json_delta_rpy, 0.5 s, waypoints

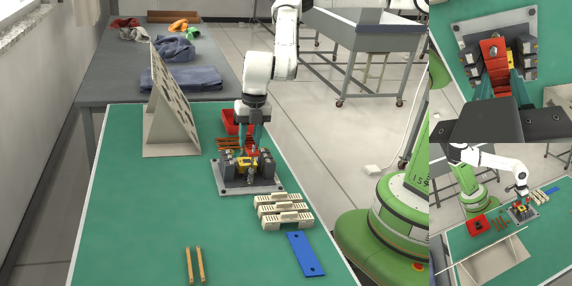R 834 -111 120, 1 0 -100, 93 -36 1, 32. Base. Camera 1410 636 639, -46 -74 -49, -86 50 4

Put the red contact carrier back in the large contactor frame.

{"arm": {"position": {"x": -0.1, "y": 0.5, "z": -11.8}, "rotation": {"roll": 0.0, "pitch": -0.1, "yaw": 0.0}, "grip": 0.00}, "base": {"forward": -0.1, "left": 0.1, "turn_left": 0.0}}
